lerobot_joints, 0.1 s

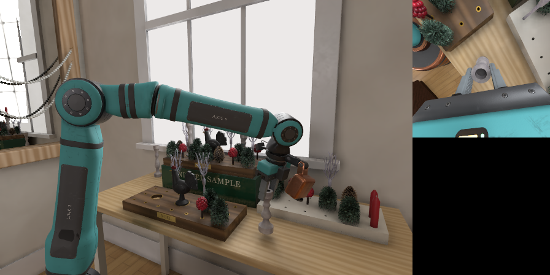R joints 48 5 99 12 84 55, 501 -423 152, 7 25 -97, 97 -26 0, 37. Camera -162 -694 445, 78 60 -15, 61 -79 -2
{"j1.pos": 48.3, "j2.pos": 4.7, "j3.pos": 99.1, "j4.pos": 12.4, "j5.pos": 84.3, "j6.pos": 54.6, "grip.pos": 34}

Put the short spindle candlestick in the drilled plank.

{"j1.pos": 44.7, "j2.pos": 4.6, "j3.pos": 96.0, "j4.pos": 12.9, "j5.pos": 86.9, "j6.pos": 58.6, "grip.pos": 24}
